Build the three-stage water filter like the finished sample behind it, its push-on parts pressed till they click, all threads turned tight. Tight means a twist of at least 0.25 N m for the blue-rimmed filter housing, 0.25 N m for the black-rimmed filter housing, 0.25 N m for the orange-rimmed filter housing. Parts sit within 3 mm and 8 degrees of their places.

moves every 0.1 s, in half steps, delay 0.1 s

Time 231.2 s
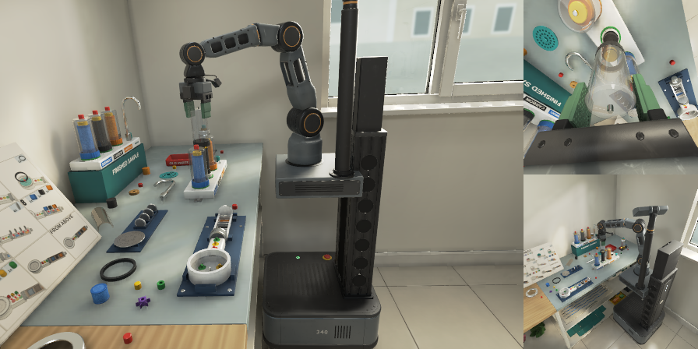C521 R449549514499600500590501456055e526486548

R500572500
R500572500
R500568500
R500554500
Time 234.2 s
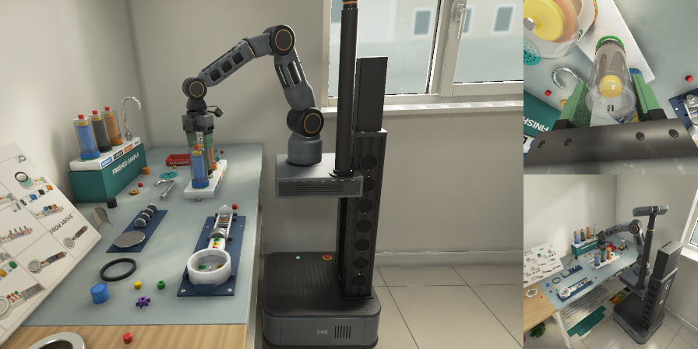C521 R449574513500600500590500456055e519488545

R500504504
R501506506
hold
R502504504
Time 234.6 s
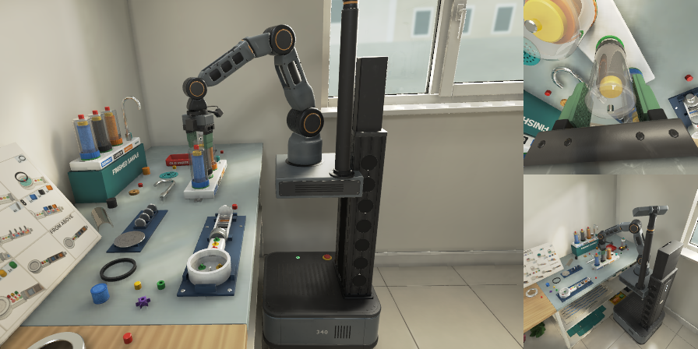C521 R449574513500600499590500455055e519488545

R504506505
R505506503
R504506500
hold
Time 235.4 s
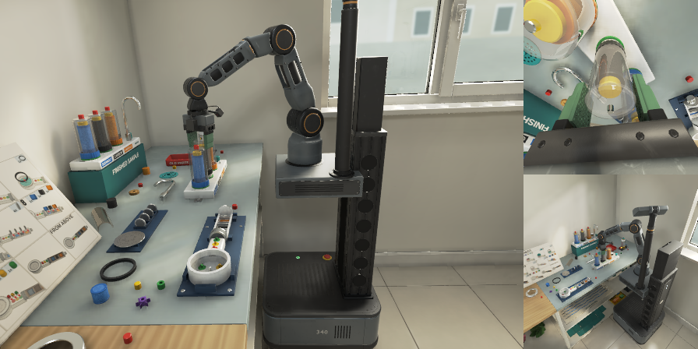C521 R449574513499600500590501456055e519488545

R499504497
R500506500498500499500
R502506501
R503506502498498499500
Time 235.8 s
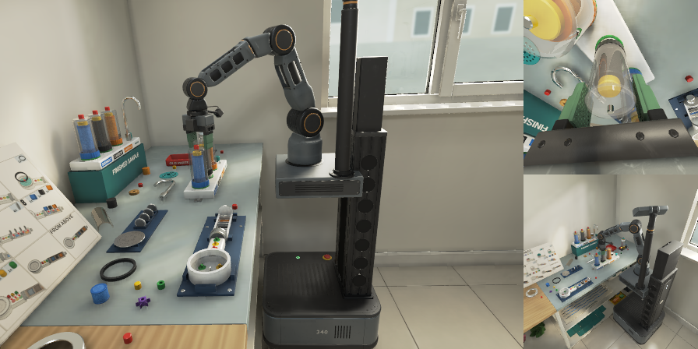C521 R449574513500600500590501456055e519488544

R502506501
hold
R500506500
R497506501
R494506501
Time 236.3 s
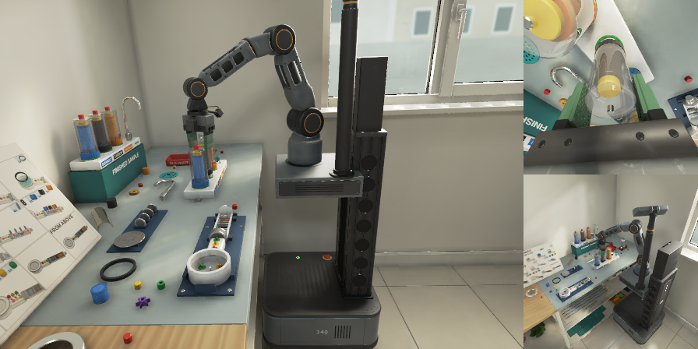C521 R449574513500600500590500457055e519488545

R495506504
R495504504
R494504506
R498504503
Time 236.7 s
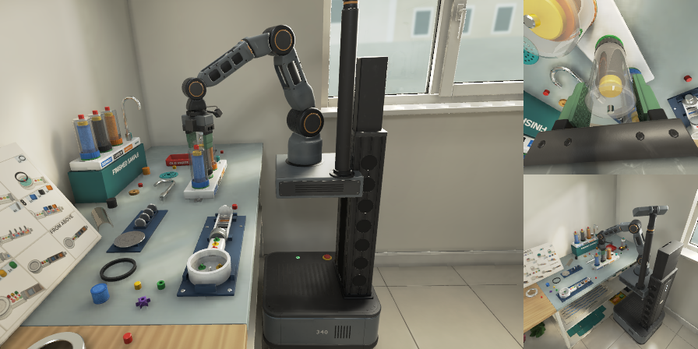C521 R448574513501600499590499457055e518488544

R499504502
R500506500
hold
R499506502
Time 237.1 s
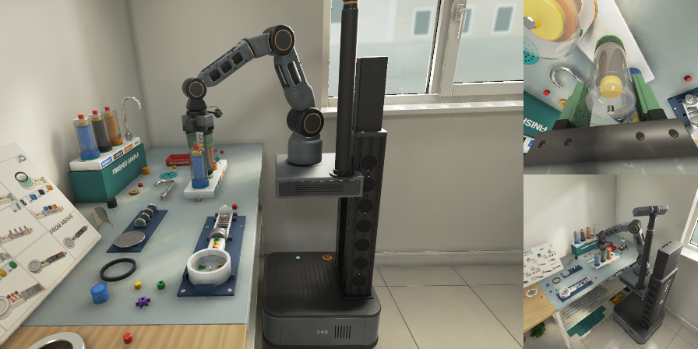C521 R448574513500600499590499457055e518488545

R499508502
hold
R499510502500502500500
hold
R500508500
R497504498
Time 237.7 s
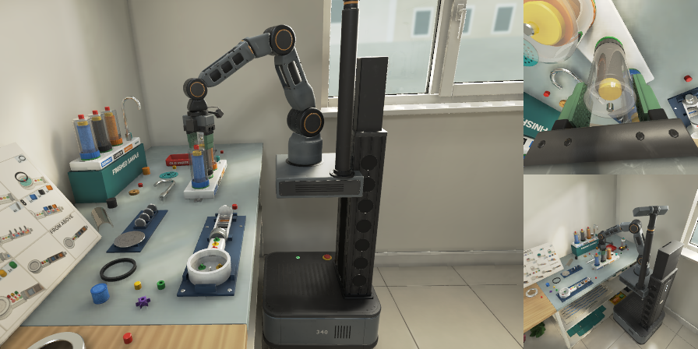C521 R449574513501600499590499456056e518488545

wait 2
R497504501
hold
R499504502500500500500
hold
R499504502500502500500
R498506499
R497506501
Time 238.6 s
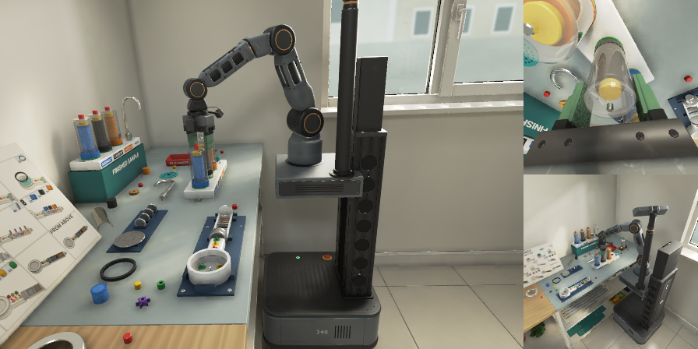C521 R449574513501600499590499455055e519488545

R498504503
R501504503
R500506500
hold
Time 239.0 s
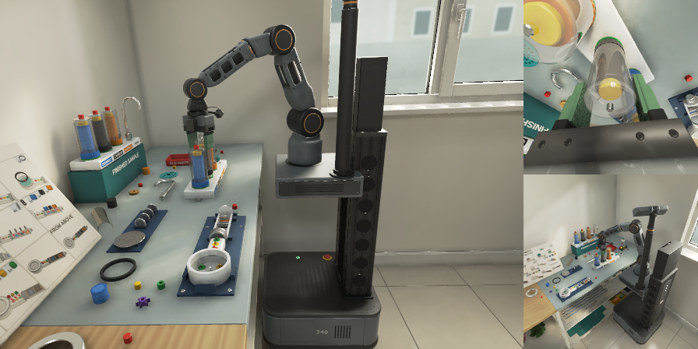C521 R449574513501600499589499455055e519488545

R500504500
R501504498
R499504497
R497506498
hold
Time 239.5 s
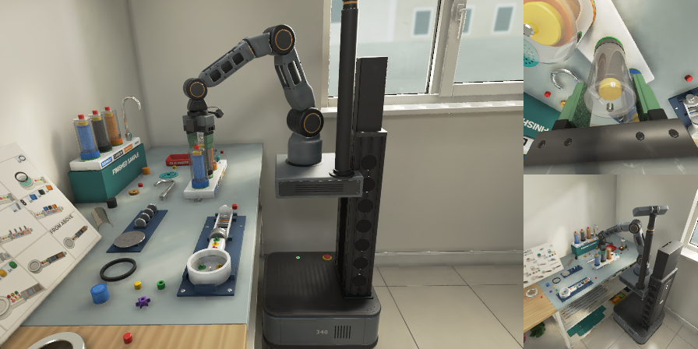C521 R449574513501600499589499455055e519488545

hold
R496504500
R494504501
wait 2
R495506504
R497504505
R498504503
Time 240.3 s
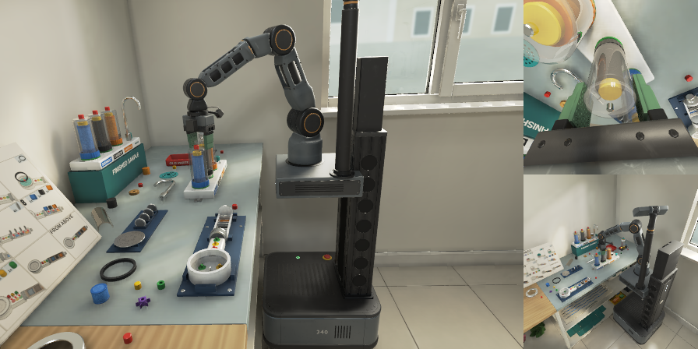C521 R449574513501600499589499455055e519488545

R500506504
hold
R502504504
hold
R503506502
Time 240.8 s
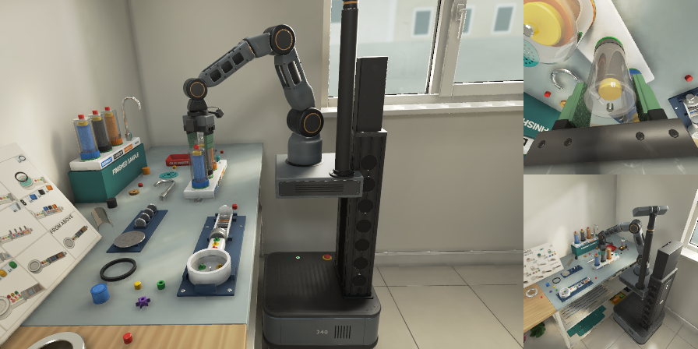C521 R449574513501600499589499455055e519488545

R504506500
R504504500
hold
R504506498
R503506495
hold
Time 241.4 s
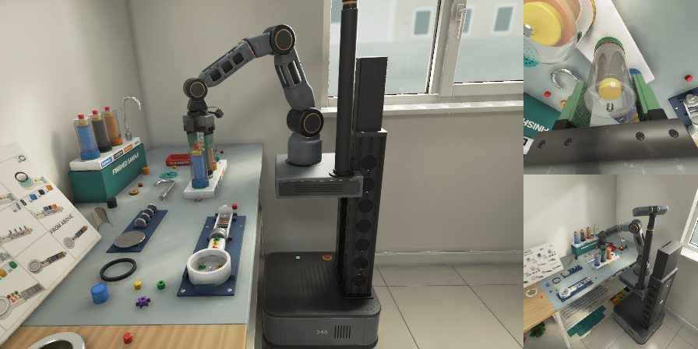C521 R449574513500600499589499455055e519488545

R501504494
R500504493
hold
R498504492
R497506493
R496506495
R499500497
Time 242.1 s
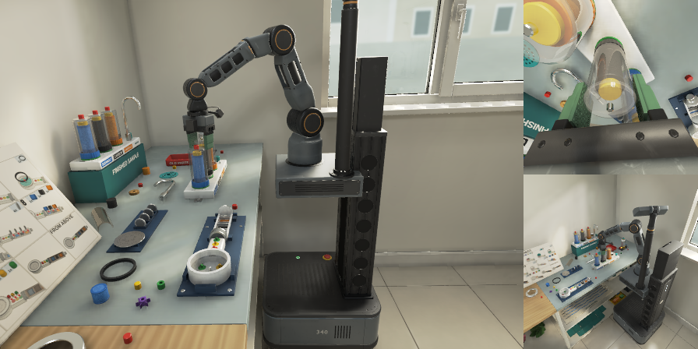C521 R449574513501600499589499455055e519488545

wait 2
R499500497
hold
R500500500
hold
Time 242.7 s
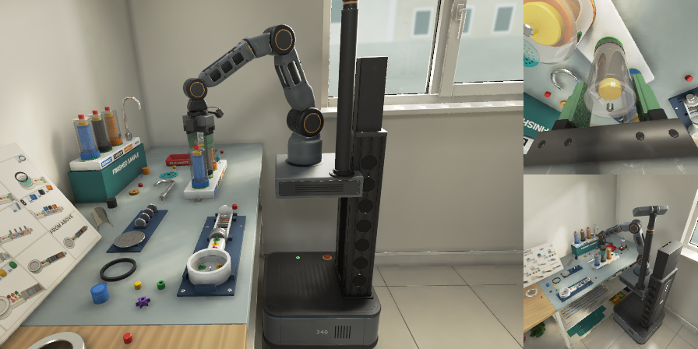C521 R449574513501600499589499455055e519488545

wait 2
R498500499502500501511
hold
R502504504502500501500
R506504509502500501492
R506502509502500501484
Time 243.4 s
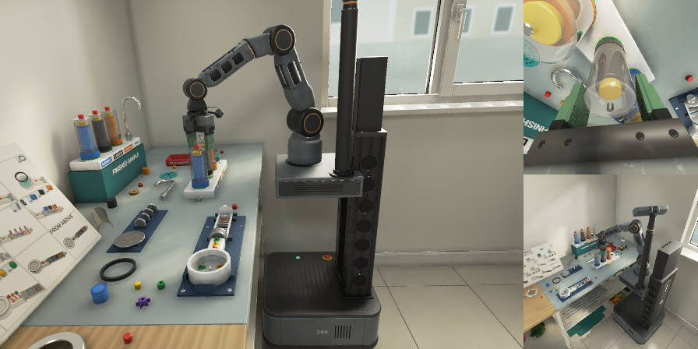C521 R449575513500600499589499455066e519488545

hold
hold
hold
hold
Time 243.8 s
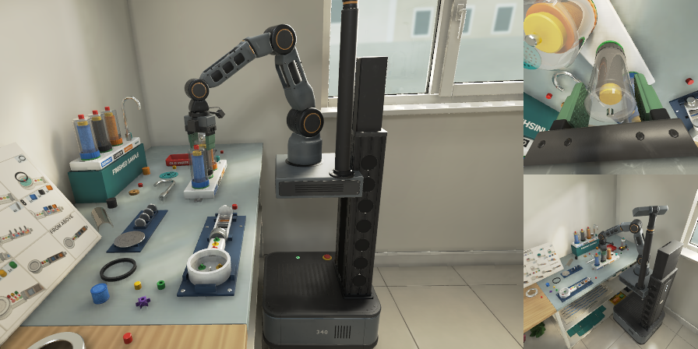C521 R450575515500600500589500455056e520488545

R500500500500508500500
R500500500500544500493
R500502500500584500504
R500502500500608500500
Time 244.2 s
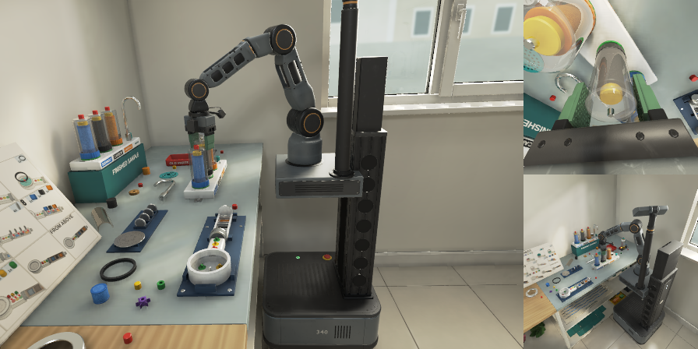C521 R450575515500600500583500444056e520488545

R500502500498612499500
R500502500498612499500
R500502500498612499500
R500502500498612499500
